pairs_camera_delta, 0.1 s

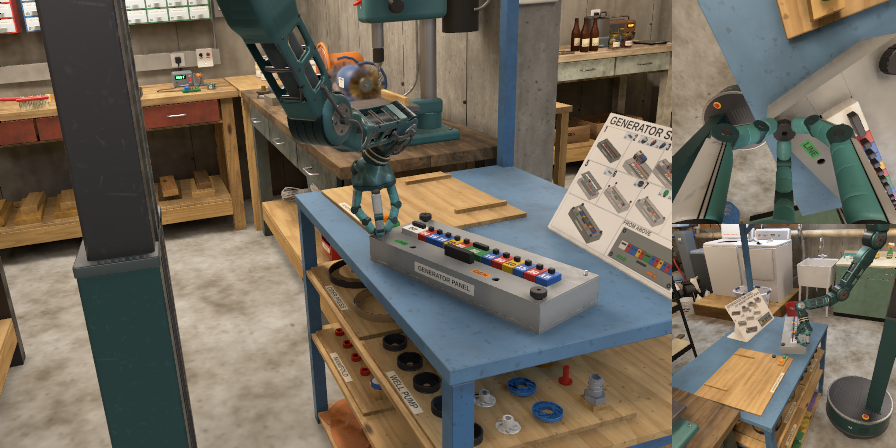R 94 9 1428, 13 95 29, 86 3 -51, 20, tips 0 -18 152, 16 9 152, -16 9 152. Base. Camera 576, -6 -94 -34

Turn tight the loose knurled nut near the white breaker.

position x=-1 y=+0 z=-1 rotation rx=+0.2 ry=+1.9 rz=+0.6 grip=-15 thumb thumb_x=+0 thumb_y=+13 thumb_z=-8 index index_x=-20 index_y=-10 index_z=-13 middle middle_x=+19 middle_y=-12 middle_z=-13 | base forward=+0 left=+0 turn_left=+0.0
